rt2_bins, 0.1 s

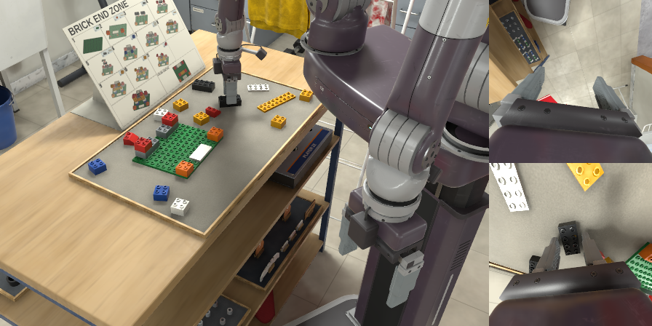R 101 -562 39, 0 1 -100, 33 94 1, 43. L 316 265 259, 0 0 -100, 0 100 0, 94. Base. Camera 713 592 832, -39 -68 -62, -87 49 1

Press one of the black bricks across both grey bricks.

0 128 128 127 128 128 128 145 128 128 128 128 128 128 0 128 128 128
